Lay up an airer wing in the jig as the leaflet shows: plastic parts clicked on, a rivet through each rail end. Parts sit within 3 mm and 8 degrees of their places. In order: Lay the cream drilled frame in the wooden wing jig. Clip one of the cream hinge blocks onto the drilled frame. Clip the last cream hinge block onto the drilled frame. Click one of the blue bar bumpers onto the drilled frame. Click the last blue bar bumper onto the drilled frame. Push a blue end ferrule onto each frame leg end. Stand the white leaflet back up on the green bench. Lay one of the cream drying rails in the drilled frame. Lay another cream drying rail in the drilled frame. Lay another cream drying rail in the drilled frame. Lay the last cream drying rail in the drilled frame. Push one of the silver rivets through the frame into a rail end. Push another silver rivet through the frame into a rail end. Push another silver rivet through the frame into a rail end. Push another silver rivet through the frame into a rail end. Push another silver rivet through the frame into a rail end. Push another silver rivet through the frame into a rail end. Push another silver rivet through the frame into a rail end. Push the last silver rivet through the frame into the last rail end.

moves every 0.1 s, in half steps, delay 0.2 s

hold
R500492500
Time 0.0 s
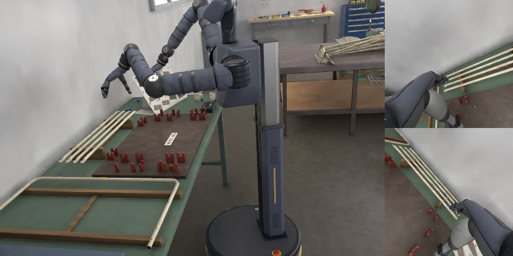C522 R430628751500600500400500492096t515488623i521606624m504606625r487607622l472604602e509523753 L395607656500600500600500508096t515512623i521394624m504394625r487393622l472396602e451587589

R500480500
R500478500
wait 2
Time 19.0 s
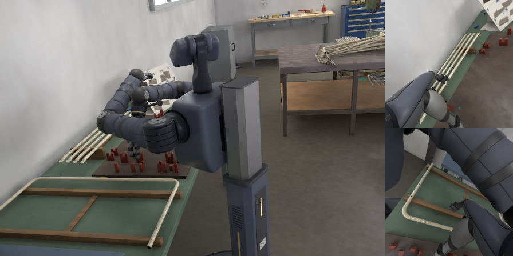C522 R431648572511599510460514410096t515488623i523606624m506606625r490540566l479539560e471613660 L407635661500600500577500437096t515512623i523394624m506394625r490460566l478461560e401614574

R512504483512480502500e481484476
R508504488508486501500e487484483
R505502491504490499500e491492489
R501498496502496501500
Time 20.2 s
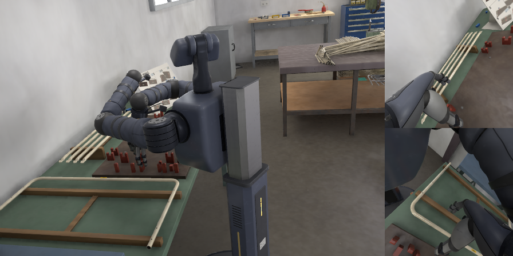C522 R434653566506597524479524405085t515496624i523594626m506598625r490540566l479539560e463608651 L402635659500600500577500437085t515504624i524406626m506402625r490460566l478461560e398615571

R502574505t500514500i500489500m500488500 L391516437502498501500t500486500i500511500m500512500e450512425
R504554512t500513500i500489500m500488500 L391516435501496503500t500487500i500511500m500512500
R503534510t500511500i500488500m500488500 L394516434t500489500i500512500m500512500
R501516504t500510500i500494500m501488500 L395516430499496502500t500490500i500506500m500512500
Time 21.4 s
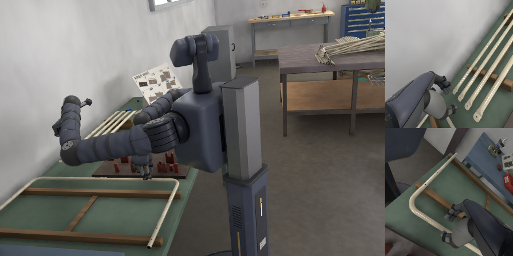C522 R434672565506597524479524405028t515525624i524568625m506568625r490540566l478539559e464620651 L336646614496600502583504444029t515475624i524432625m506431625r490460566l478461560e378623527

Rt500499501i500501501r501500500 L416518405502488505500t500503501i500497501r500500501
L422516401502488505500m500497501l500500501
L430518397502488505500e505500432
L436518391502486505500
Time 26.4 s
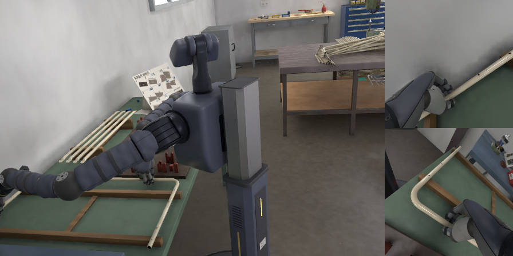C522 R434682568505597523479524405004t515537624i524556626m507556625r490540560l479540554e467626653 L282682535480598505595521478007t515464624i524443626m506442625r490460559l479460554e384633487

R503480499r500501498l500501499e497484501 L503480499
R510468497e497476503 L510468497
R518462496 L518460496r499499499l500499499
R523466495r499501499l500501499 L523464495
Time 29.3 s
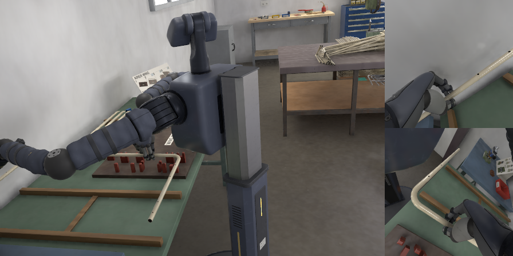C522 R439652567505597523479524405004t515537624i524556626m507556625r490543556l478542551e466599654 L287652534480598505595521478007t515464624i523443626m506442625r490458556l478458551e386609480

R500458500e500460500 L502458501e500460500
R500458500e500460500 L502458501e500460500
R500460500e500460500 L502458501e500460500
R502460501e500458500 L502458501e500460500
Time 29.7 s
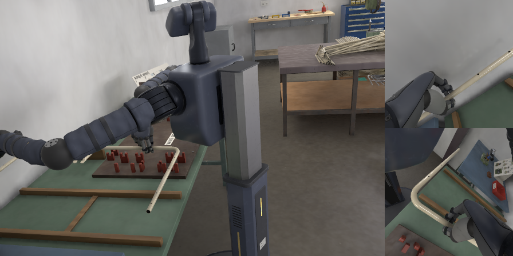C522 R439644567505597523479524405004t515537624i524556626m507556625r490543556l478542551e466591654 L287643534480598505595521478007t515464624i523443626m506442625r490458556l478458551e386601480

R502460501e500460500 L502460501e500460500
R500458500e500460500 L502458501e501460498
R501460498e500462500 L500460500e501462498
R501466498e500466500 L500466500e500466500
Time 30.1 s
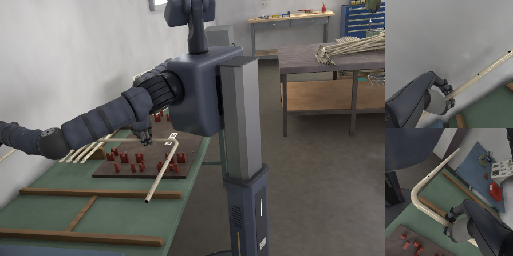C522 R439634567505597524479524405004t515537624i524556626m507556625r490543556l478542551e466580654 L287634534480598505595521478007t515464624i523443626m506442625r490458556l478458551e386590480

R500476500e500472500 L503478499e502470501
L503488499e502482501
L502496501e500492500
Lt502488495i499508497m499506497r500499499
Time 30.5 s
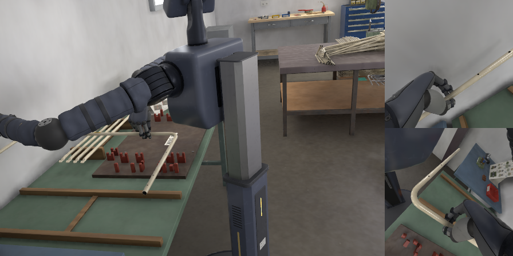C522 R439628567505597523479524405004t515537624i524556626m507556625r490543556l478542551e466575654 L287628534480598505595521478007t515464624i523443626m506442625r490458556l478458551e386585480

R500496500
hold
R502498501 L503496499500498500500
R506500515500496500500 L512500496500496500500
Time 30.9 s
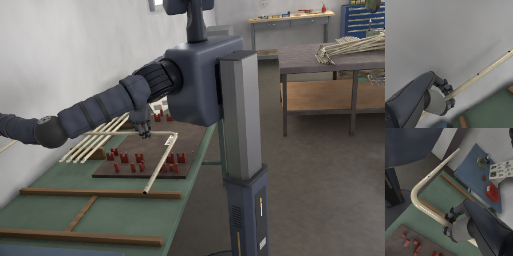C522 R439629567505597524479524405004t515537624i524556626m507556625r490543556l478542551e466575654 L287628534480598505595521478006t515464624i524443626m506442625r490457556l478458551e386584480

R511504536500490500500 L522504491500492500500
R516512571498482499500 L542512483500484500500
R520518602498476499500 L562516475498474499500
R520522625498470499500 L577522472498468499500
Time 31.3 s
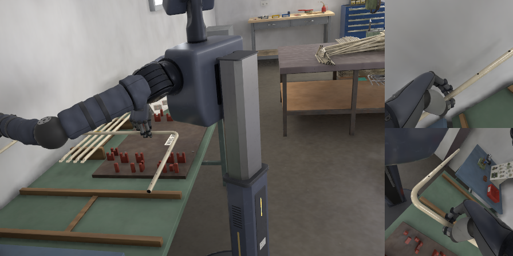C522 R440629572504597524483524404004t516537624i524556626m507556625r490543556l478542551e472576660 L290629532479598504596521483006t515463623i524443626m506442625r490457556l478458551e388583476

R512524637498466499500 L584524470498466499500
R500526642498464499500 L589526469499466497500
R488528640500462500500 L590528472499464497500
R475528639501462498500e543498521 L593530477499462497500
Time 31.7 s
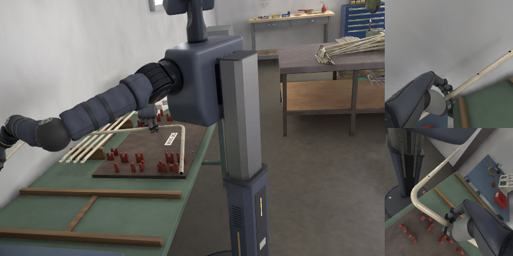C522 R443634595499597523502523403004t516537624i524556626m507556625r490543556l478542551e487578671 L304633527479598499598521502006t515463623i524443626m506442625r490457556l478458551e392582468

R464530640499462497500e520500509 L594530480499462497500
R454528634498462499500 L591530487497462497500
R449528622500462500500 L587528492497464497500t502490497
R455520592500470500500 L566520498499472497500
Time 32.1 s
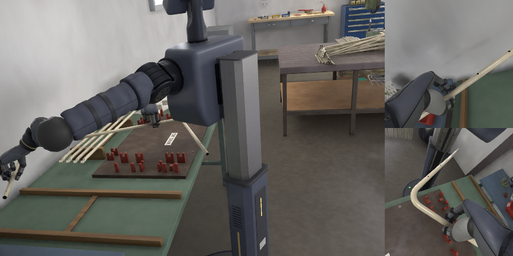C522 R438640625494598521528522407004t516537624i524556626m507556625r490543556l478542551e497579676 L323639521481598493594521529005t515463623i524443626m506442625r490457556l478458551e396579463

R470512557501482498500e472494488 L544514501499482497500
R485504526 L522506499
R495498509502496501500
R500498500 Lt501494498i499506498
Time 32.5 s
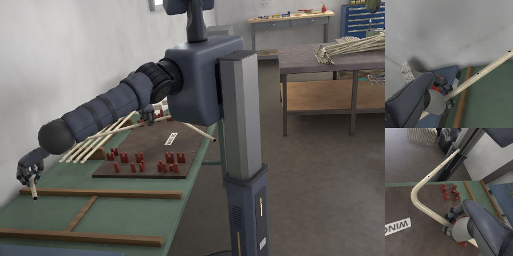C522 R430645645491598518547520414004t516537624i524556626m507556625r490543556l478542551e493580674 L337644520483598488586520547004t516462623i524443625m506443624r490457556l478458551e396583464

L502498501m500501500
Rt500513495m499494497
Lt500494498
Lm500502499
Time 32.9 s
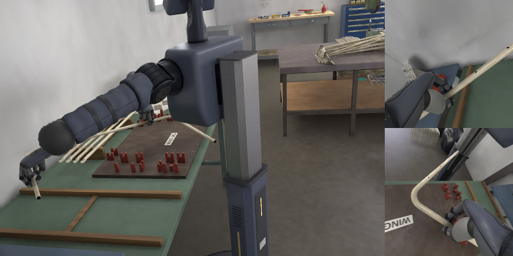C522 R429645646490598518548521415004t515537624i524556626m507556625r490543556l478542551e492580674 L338644519484598488586520548000t516459622i524446625m506446623r490457556l478458551e396583464

L502500501
hold
hold
hold
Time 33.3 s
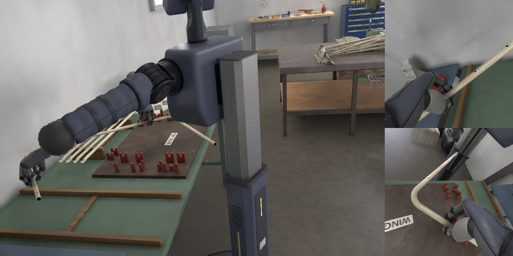C522 R429645646490598519548521415004t515537624i524556626m506556625r490543556l478542551e493580674 L338644520484598488586520548000t516459622i524446625m506446623r490457556l478458551e396583464

B498500498
B493500491
B484500480
L504496501 B474501468
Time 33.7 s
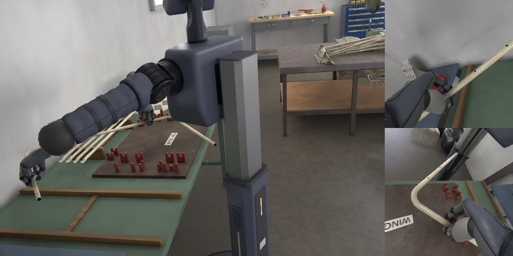C522 R429645646490598519548521415004t515537624i524556626m506556625r490543556l478542551e495580673 L338645520484598488586520547000t516459622i524446625m506446623r490457556l478458551e396583464

B465501458
R509494498 Lt500495499 B457502449
R507496498 L506496500i499506498 B450503441
L502498500 B443503433
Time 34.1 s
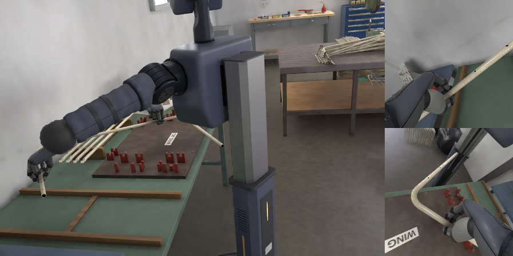C522 R445646646492598519541521411004t515537624i524556626m506556625r490543556l478542551e511580668 L343645528483598489590520540000t516459622i524446625m506446623r490457556l478458551e397583467

L502498500t500494498 B438504429
B435504424
R502496496 Li498506498 B433505420
B431505420
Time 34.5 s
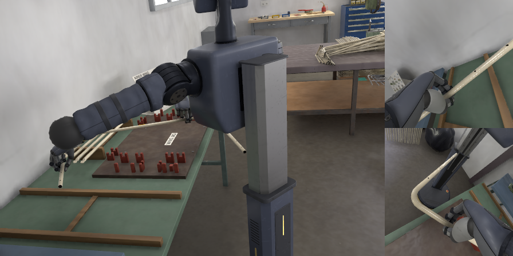C522 R482645639496598520523521405004t515537624i524556626m506556625r490543556l478542551e551580649 L360645543481598492595520522000t516459623i524447625m506446623r490457556l478458551e400583473

Lm500502500 B431505420
Rt500512496i498491496m500495498 Lt500494498 B433505423
Li499507498 B436505425
Lt500493498 B440504430
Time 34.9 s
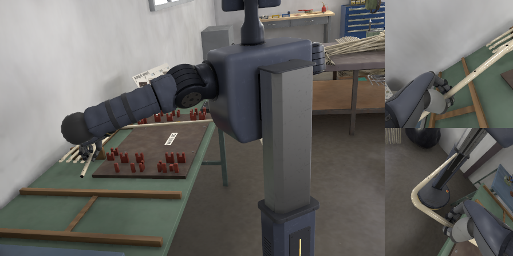C522 R525645622500598521500521402004t515537624i524556626m506556625r490543556l478542551e594580614 L384644557480598497598520499000t515459622i523447625m506446623r490457556l478458551e406584480

B445504437
Lm500502499 B452503444
L498500501i498508497 B459502453
Lt500492497 B467502464
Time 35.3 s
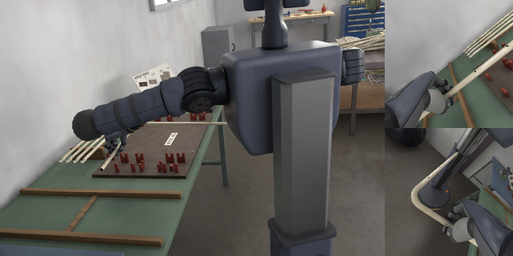C522 R562645595505598520477521405003t515537624i523555625m507555625r490543556l478542551e630580568 L410644565480598502595520476000t515459623i524446625m506447624r490457556l478458551e414584486

R495500503 B476501473
L498502501 B485501484
R496500505 B495501493
L498502501 B503501496
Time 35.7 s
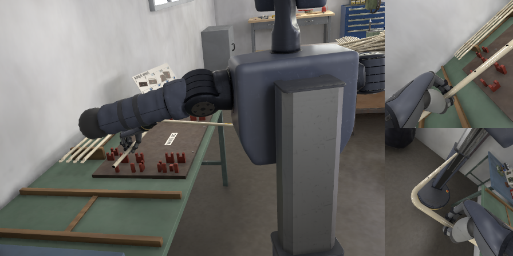C522 R575645581507598520468521408003t515537624i523555625m507555625r490543556l478542551e638580552 L420644566480598504592520467000t515459623i524447625m506447624r490457556l478458551e416583487

B510501494
B517501489
B524500484
B530500479
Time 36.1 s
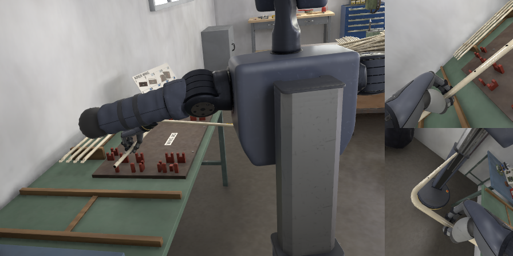C522 R576645581508598520467521408003t515537624i523555625m507555625r490543556l478542551e639580551 L421644567480598504592520466000t515459623i524447625m506447624r490457556l478458551e416583488

L503500505 B535500476
B541499474
R500500500 B547499470
B552499469
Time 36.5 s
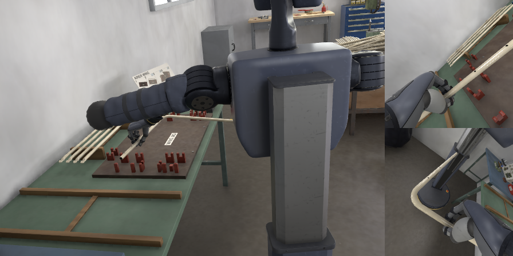C522 R581645592508598519463521409003t515537624i523555625m507555625r490543556l478542551e643579559 L426644585481598505590520462000t515459623i524447625m506447624r490457556l478458551e418583506

B556498467
B560498464
L504498502500500500500 B564497463
B568497462
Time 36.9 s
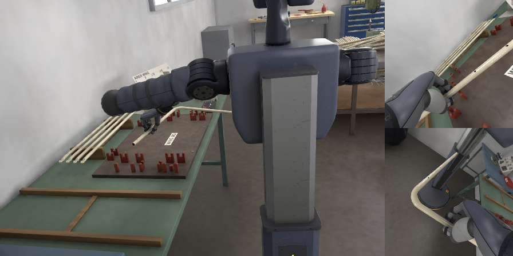C522 R593645611510598519456521413003t515537624i523555625m507555625r490543556l478542551e652580573 L437644617481598507587520455000t515459623i524447625m506447624r490457556l478458551e423583538

B570497461
B572497462
B574497460
Lt500493498i498509497m500501500 B575497461
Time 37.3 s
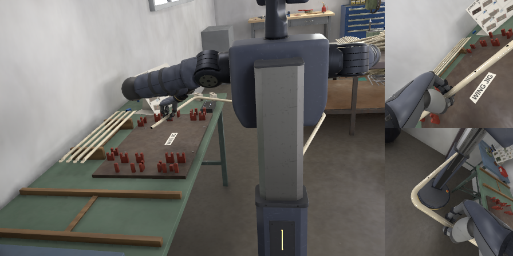C522 R613645637512598517445521419003t515537624i523555625m507555625r490543556l478542551e668580594 L459644663482598509581520445000t515459623i524447625m506447624r490457556l478458551e437583592

B575497461
B574497461
B573497461
B572497463
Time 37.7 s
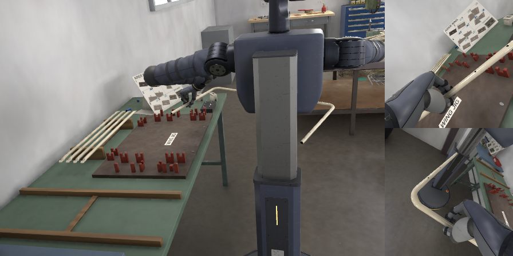C522 R635645660514598515436521426003t515537624i523555625m507555625r490543556l478542551e685580611 L486644704483598511574520435000t515459623i525447625m506447624r490457556l478458551e455583637

B570497464
B567497466
B564497468
B560498471
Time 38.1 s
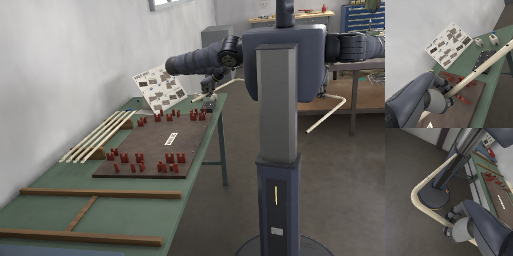C522 R656645678516598514429521433003t515537624i523555625m507555625r490543556l478542551e698580622 L512644736484598512567520428000t515459623i525447625m506447624r490457556l478458551e471583667

B555498473
B551498474
B546498476
L500498496t501491497i497509496 B540499481
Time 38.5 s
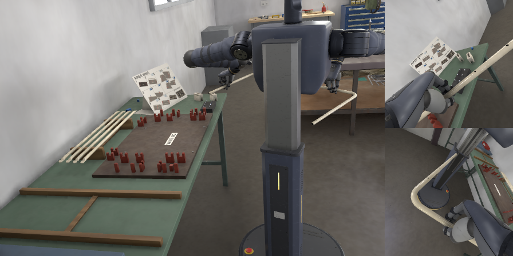C522 R677645693517598512423521440003t515537624i523555625m507555625r490543556l478542551e714580634 L539645765486598514560520422000t515459623i525447625m506447624r490457556l478458551e492583699

B534499484
R495496498 L495498496 B529499486
B522499489
B515499493
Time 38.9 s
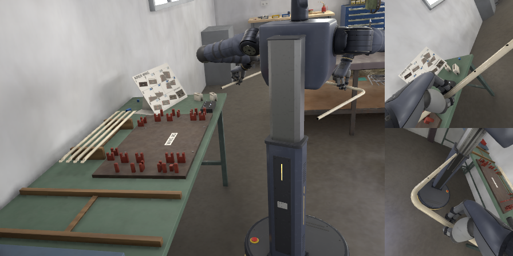C522 R693645702517598511419521445003t515537624i523555625m507555625r490543556l478542551e726580640 L560645783486598515555520419000t515459623i524447625m506447624r490457556l478458551e509583720

B509499496
L498496495
Rt502512496m499497498 B502499502
B504499506
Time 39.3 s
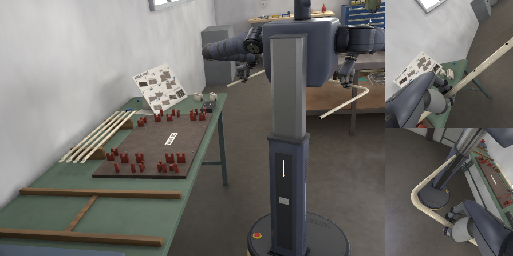C522 R699645706518598511418521447002t515538624i523555625m507554625r490543556l478542551e730580644 L568645790487598515553520417000t515459623i524447625m506447624r490457556l478458551e515583728

L501498498500500500500 B507499512
B509499518
B512500525
L498500499 B515500530
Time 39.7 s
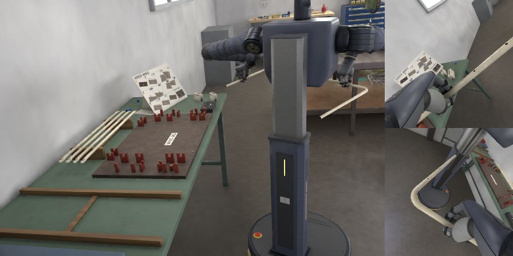C522 R698645708518598511419521446002t515538624i523555625m506554624r490543556l478542551e731580647 L566644790487598515554520418000t515459623i524447625m506447624r490457556l478458551e514583728

R497498501 B517500535
B519500539
R499498502 B522500545
L500500500 B525501551
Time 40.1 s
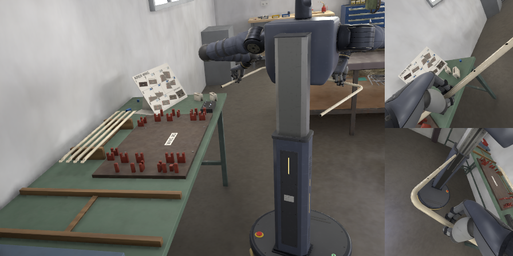C522 R694645722517598513424521439002t515538624i523555625m506554624r490543556l478542551e732580667 L555644791485598514561520423000t515459623i524447625m506447624r490457556l478458551e508583725

B527501557
L497500501 B529501561
R497498500t500512496m500497499 L498500499500500500500 B531502564
B533502569
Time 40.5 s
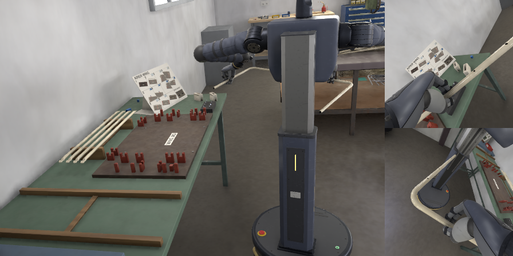C522 R687645740515598515432521430002t515538624i523555625m506554624r490543556l478542551e731580686 L540644792484598512570520431000t515459623i524447625m506447624r490457556l478458551e503583721

B534503572
L500498500 B536503575
B538503577
B540504578
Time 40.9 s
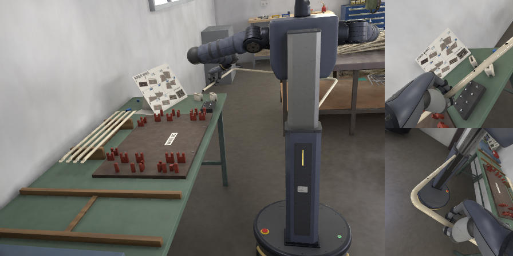C522 R671645764512598517445521419002t515538624i523555625m506554625r490543556l478542551e725580720 L518644789482598509581520445000t515459623i524447625m506447624r490457556l478458551e493583713

R497500500 L500500500 B541504581
B542504581
R497498499 B544504582
B545505585
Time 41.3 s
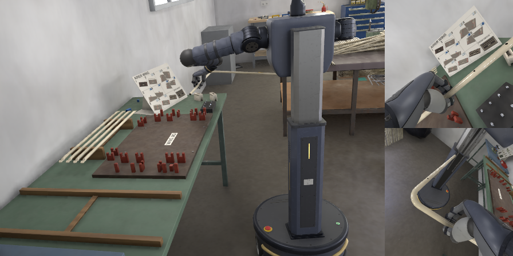C522 R642645793507598519468521408002t515538624i523555625m506554625r490543556l478542551e702580768 L487644778480598504592520467000t515459623i524447625m506447624r490457556l478458551e482583696

B545505586
L499500498 B545505585
B546505584
B547505585
